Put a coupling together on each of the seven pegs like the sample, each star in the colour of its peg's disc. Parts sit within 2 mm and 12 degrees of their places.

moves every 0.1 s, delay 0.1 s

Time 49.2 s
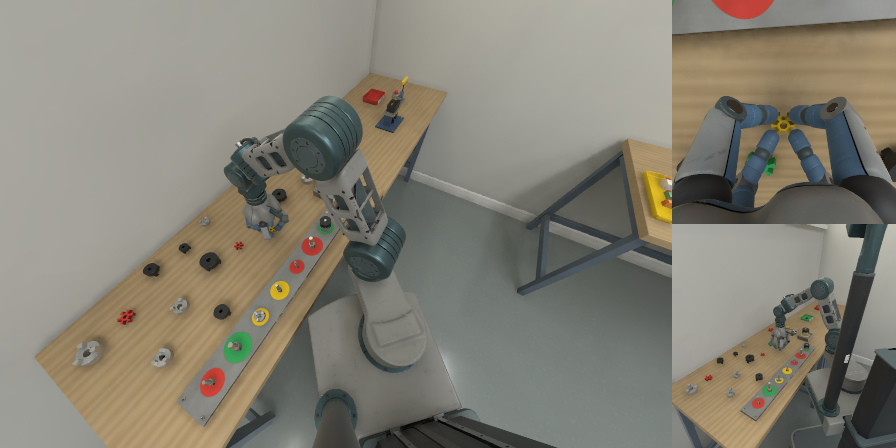C556 R443659351500600500402500481025t500477656i522500656m500521657r478500656e495553323 E488556

R502489445500498499500
R502497441
R502499441499498500500
R502500441499498500500
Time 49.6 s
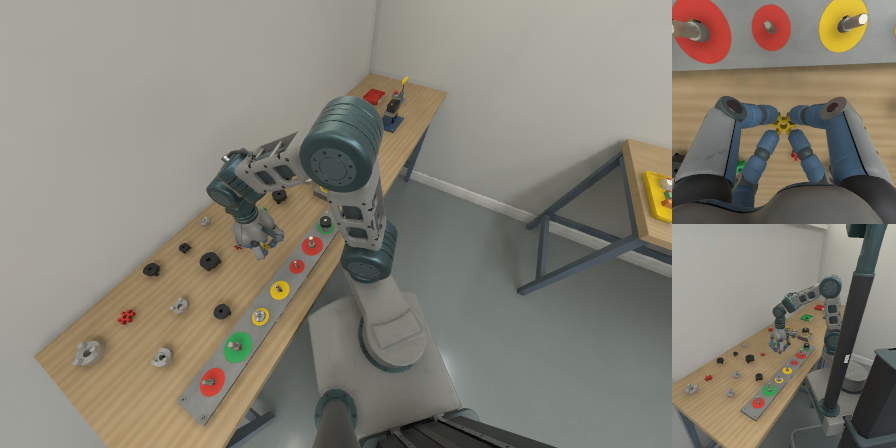C556 R443653332500600501402500479025t500477656i522500656m500521657r478500656e502548312 E488556

R501500441499498500500
R502500441499498499500
R502500442499498499500
R502500449
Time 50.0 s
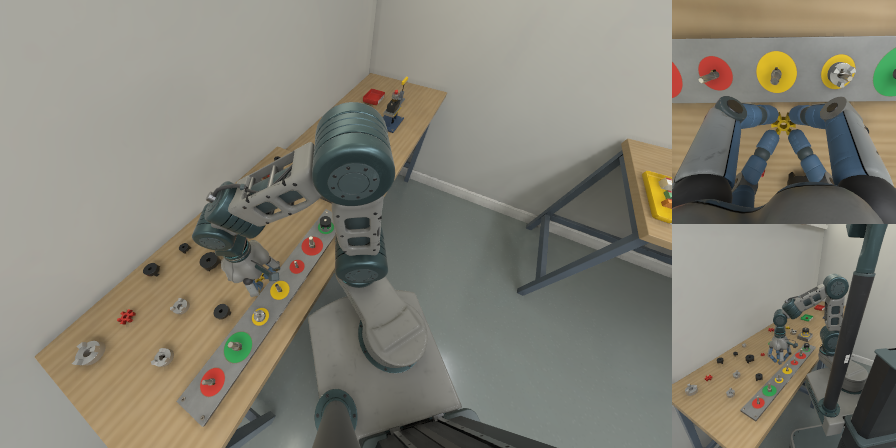C556 R444652304500600501403500476025t500477656i522500656m500521657r478500656e504547305 E488556

R501501458500499500500
R501504472
R501506483499499500500
R500505493
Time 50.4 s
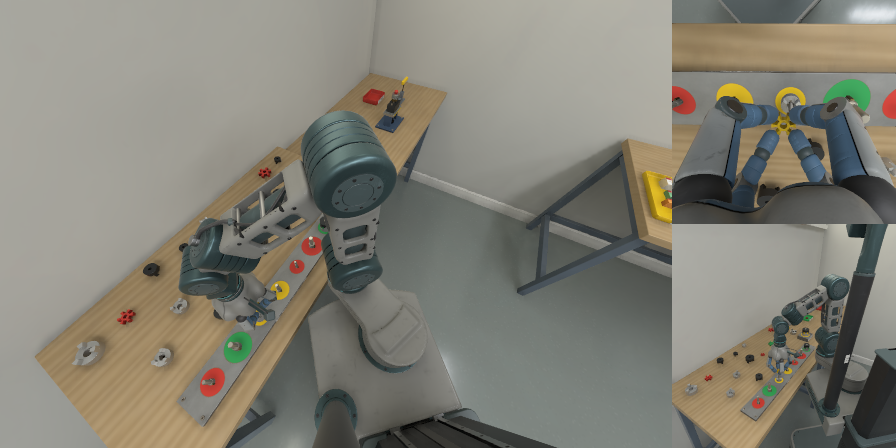C556 R445653286500600501403500475025t500477656i522500656m500521657r478500656e502546301 E488556

R500502498
hold
hold
R500502500500499500500
R500506500
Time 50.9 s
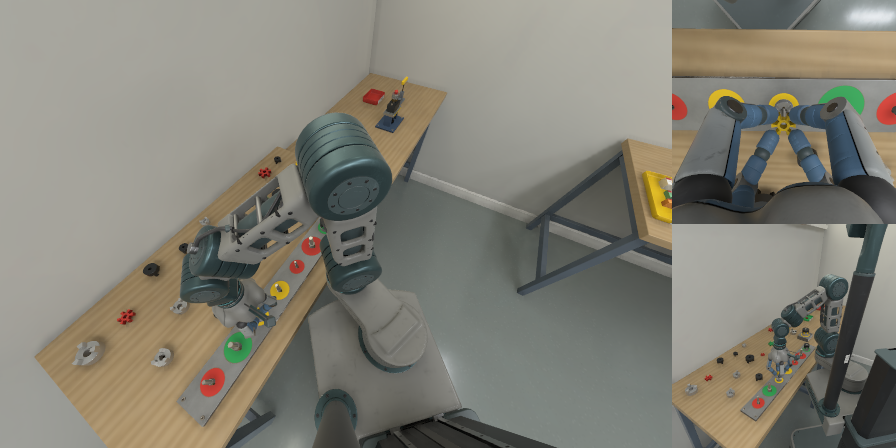C556 R445655284500600500403500474025t500477656i522500656m500521657r478500656e501546300 E488556

R500509500
R500511500
R501510500
R500508500
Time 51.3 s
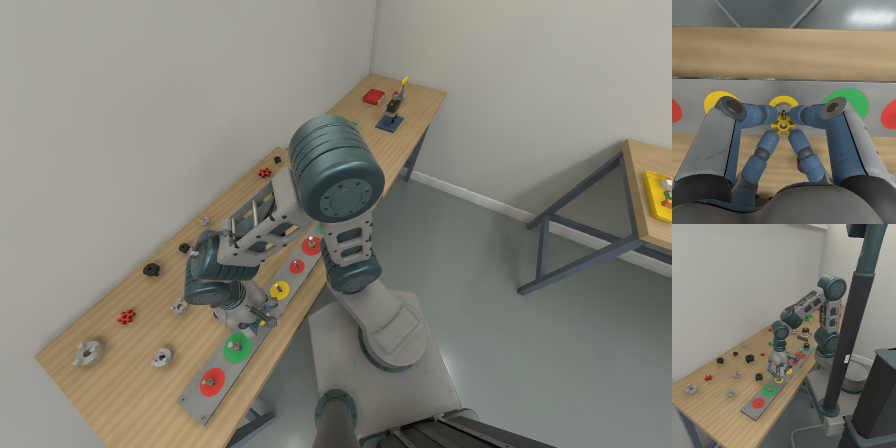C556 R445658283500600500404500473025t500477656i522500656m500521657r478500656e498547299 E488556

R500508500
R500508500
hold
hold
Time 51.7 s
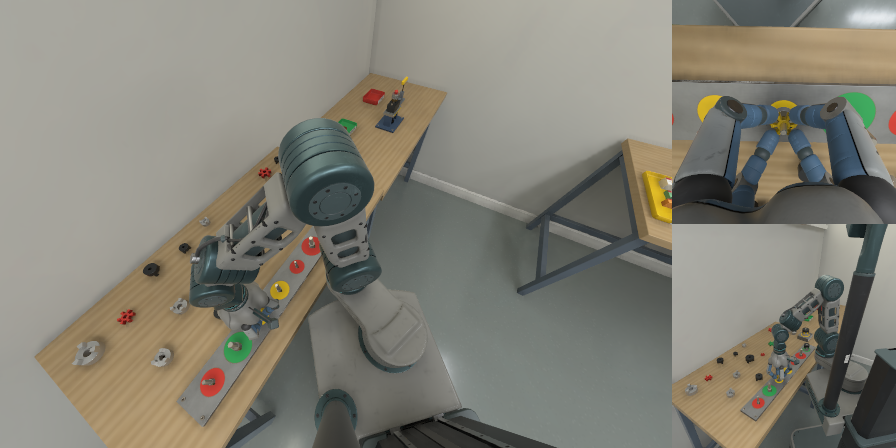C556 R445661283500600500404500473025t500477656i522500656m500521657r478500656e495547299 E488556

R500501501
hold
Rt500504499i494499498m500494497r506499498
R500500500t500501499i498500499m500498499r502500499
Rt500499500i501500500m500501500r499500500
R500500500t500497500i503500500m500503500r497500500
Rt500496500i504500500m500504500r496500500
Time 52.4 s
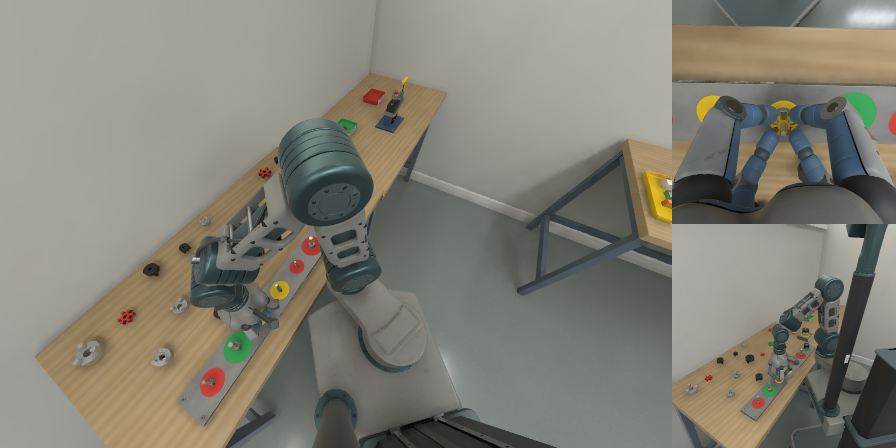C556 R445662283500600500404500473026t500477656i522500657m500522657r477500657e495547299 E488556

R500499501
R500497501t500498500i504500500m500505500r497500500
R500490500t500498501r497500501
R500481500t500498501i503500501m500503501r497500501
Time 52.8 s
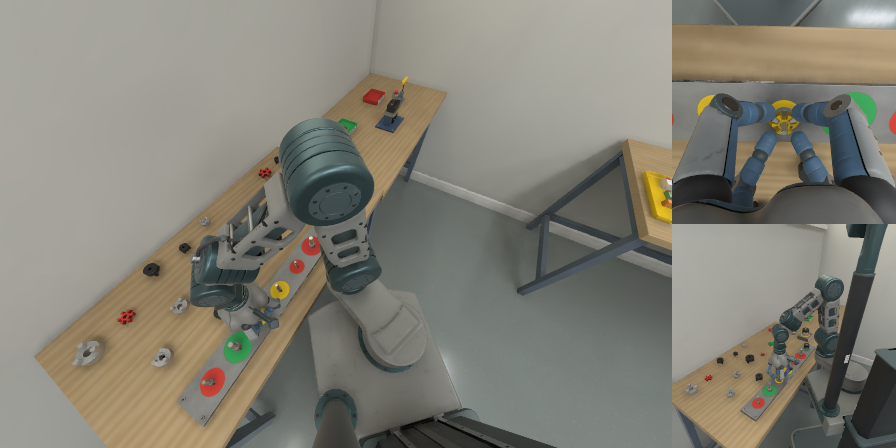C556 R445661284500600500404500473034t500473656i527500657m500526657r473500657e496547299 E488556

R500467500t500498501m500502501
R500457500
R500458500m500501500
R500465500
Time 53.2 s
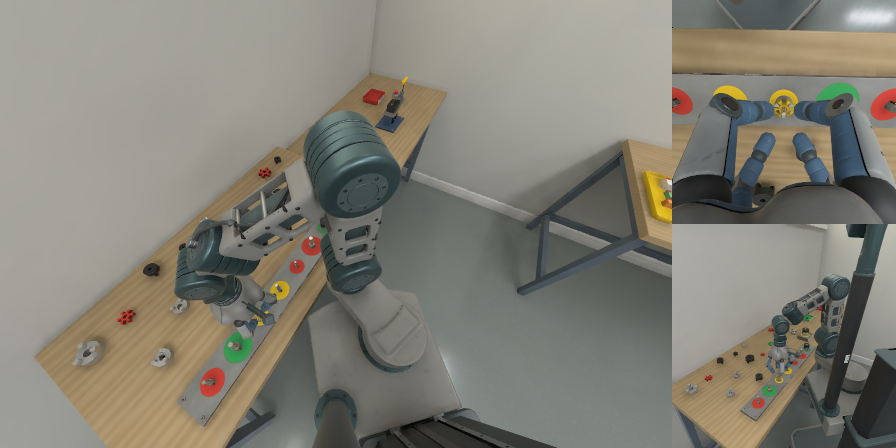C556 R445648284500600500404500473040t500471657i529500657m500529658r471500657e504546301 E488556

R500479500
R500492499
R500499499
R500500500
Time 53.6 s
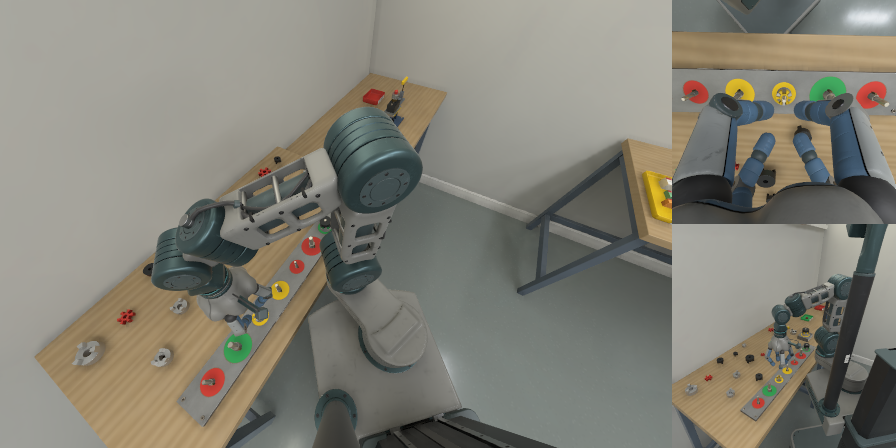C556 R445638284500600500404500473040t500471657i529500658m500530658r471500658e509546303 E488556

hold
hold
B500500501
B500500511
B500500528
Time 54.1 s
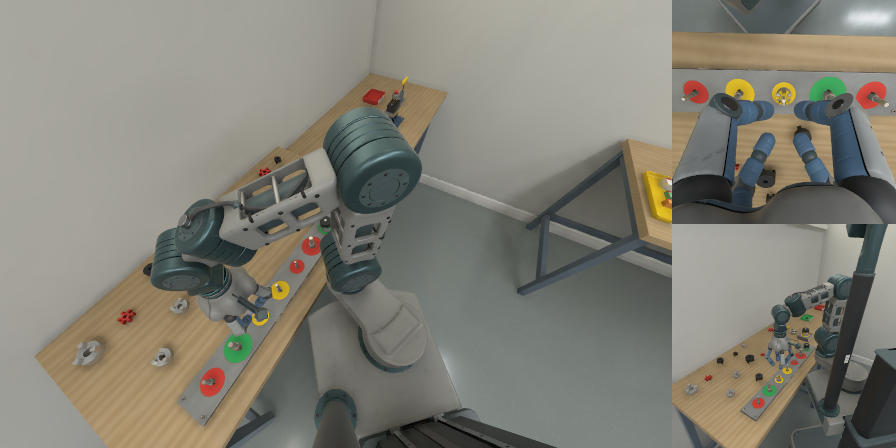C556 R445638284500600500404500473040t500471657i529500658m500530658r471500658e509546303 E488556

R500500499 B501500542
B501500542
B500500529
B500500512
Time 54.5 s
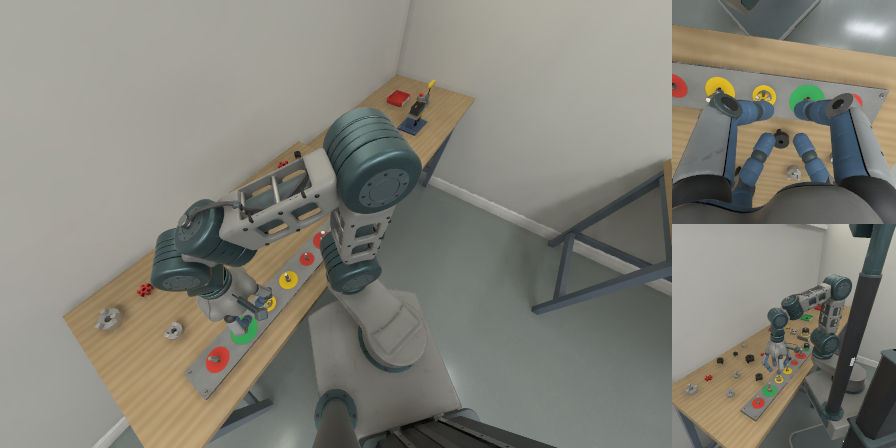C556 R445638283500600500404500473040t500471657i529500658m500530658r471500658e509546303 E488556

B501500504
B502500506
B502500510
B502500511
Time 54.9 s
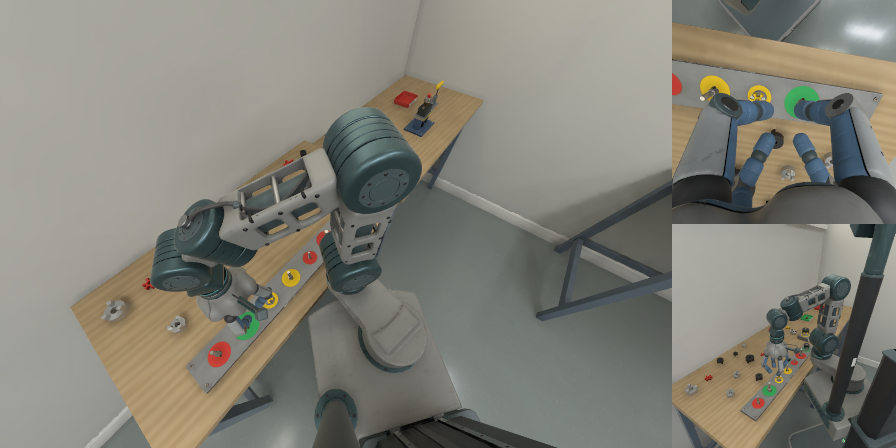C556 R445638283500600500404500473040t500471657i529500658m500530658r471500658e509546303 E488556

B502500508
hold
hold
hold
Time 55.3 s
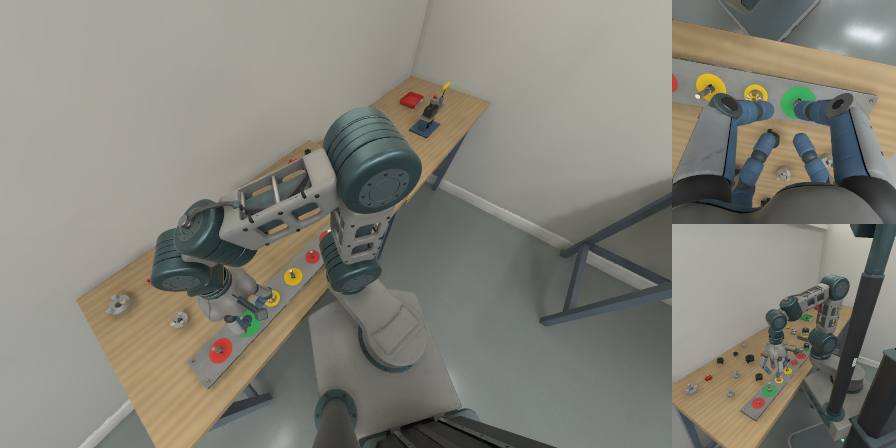C556 R445638283500600500404500473040t500471657i529500658m500530658r471500658e509546303 E488556

B500500500
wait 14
B500500501
B501500504
B502500508
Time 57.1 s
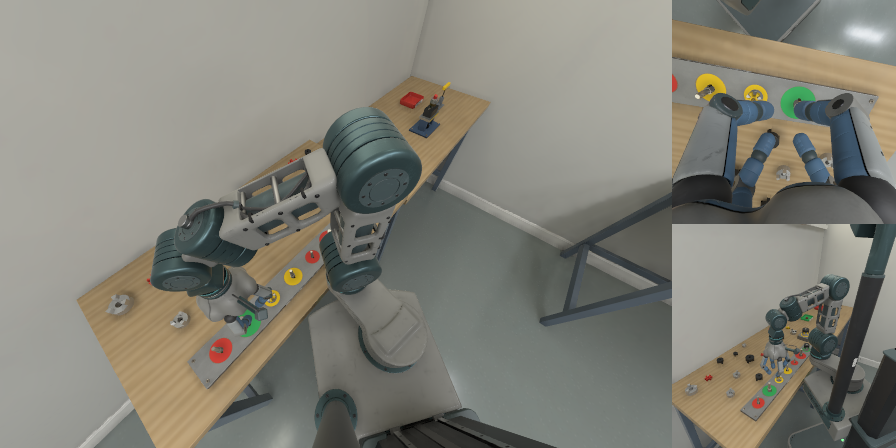C556 R445638283500600500404500473040t500471657i529500658m500530657r471500658e509546303 E488556

B502500512
B502500514
B503500515
hold
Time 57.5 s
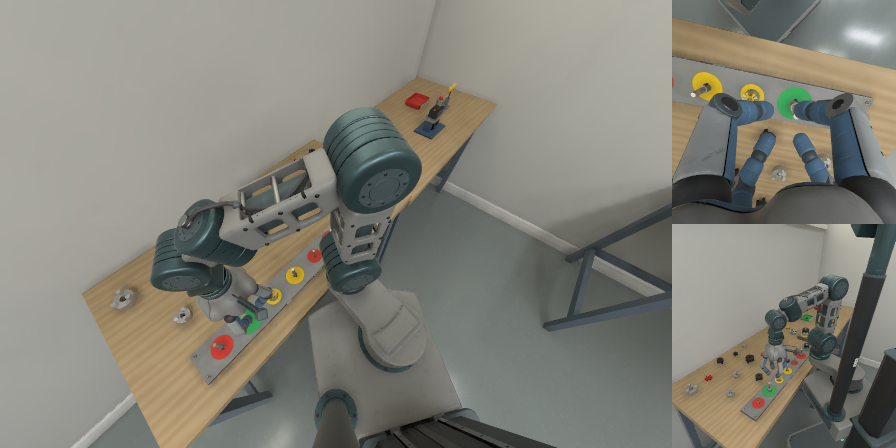C556 R445638284500600500404500473040t500471657i529500658m500530658r471500658e509546303 E488556

hold
hold
hold
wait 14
R500500501 B500500497
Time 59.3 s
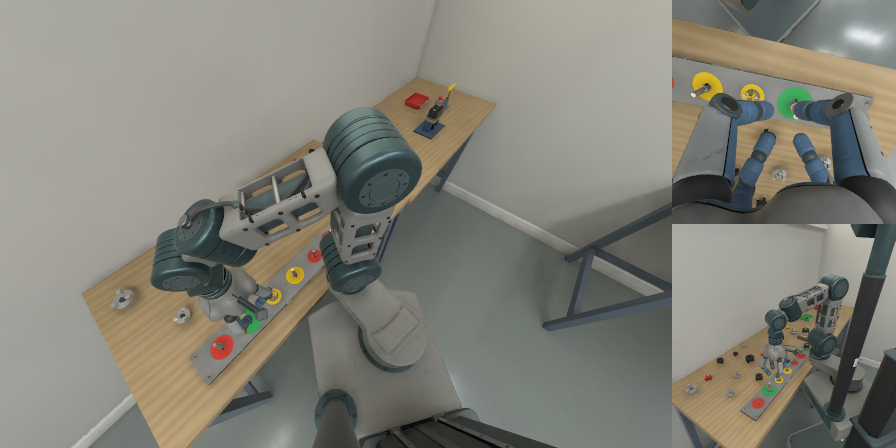C556 R445638284500600500404500473040t500471657i529500658m500530658r471500658e509546303 E488556

R501500503 B499500494
R501500503500501500500 B500500501
R500500500500500500500
R499500500500500500500
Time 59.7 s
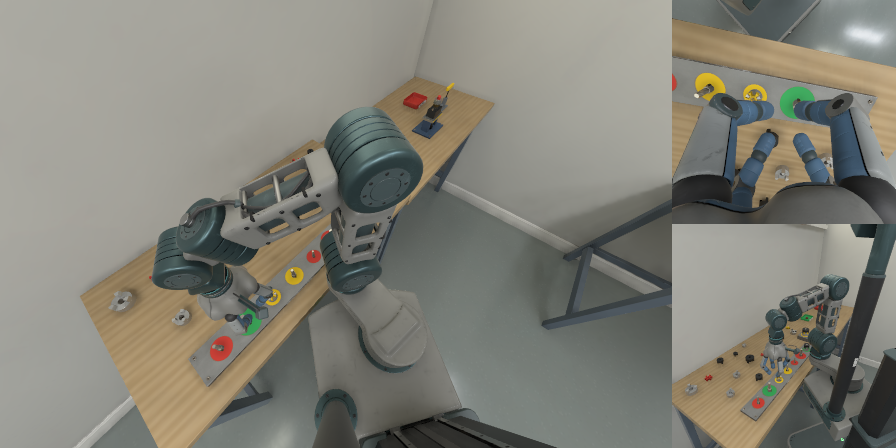C556 R445638284500600500404500474040t500471657i529500658m500530658r471500658e509546303 E488556

B500500508
B501500523
B501500541
R500500499 B502500555
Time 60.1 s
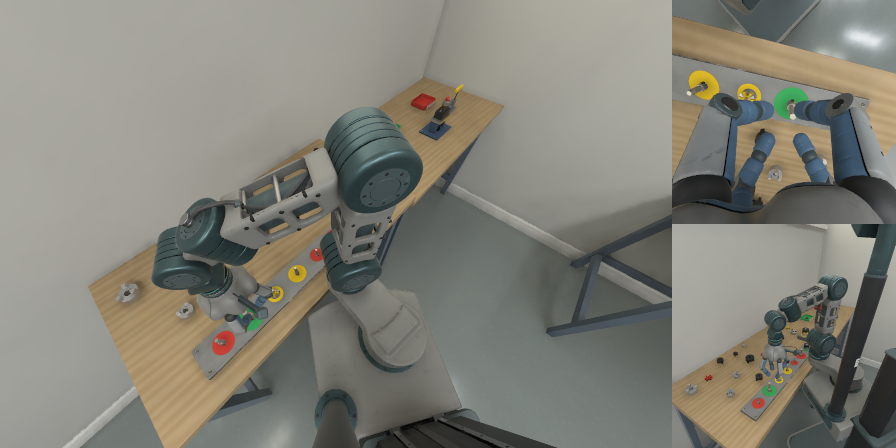C556 R445638284500600500404500474040t500471657i529500658m500530658r471500658e510546303 E488556

B502500562
B502500562
R500500499 B502500556
B502500546
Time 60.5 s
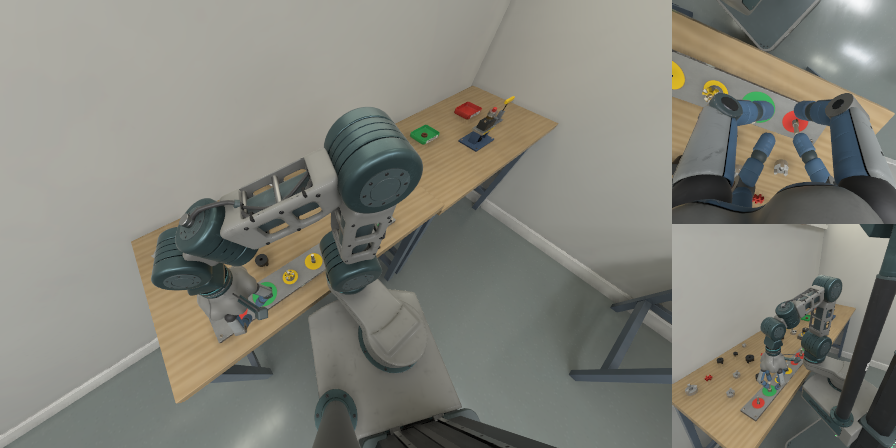C556 R445638284500600500404500474040t500471657i529500658m500530658r471500658e510546303 E488556

R500500501 B501500531
B500500514
R501500501 B503500509
B508500521
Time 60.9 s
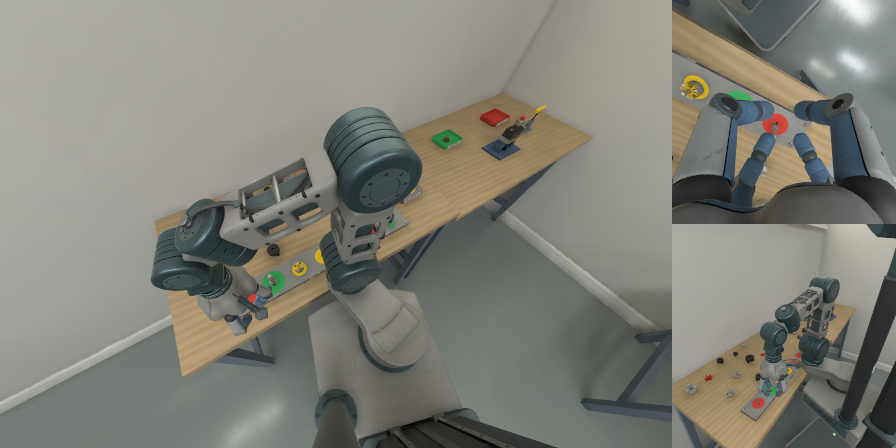C556 R445638284500600500404500474040t500471657i529500658m500530658r471500658e509546303 E488556

B513501540
B517501555
R499500499 B520501562
B522501564
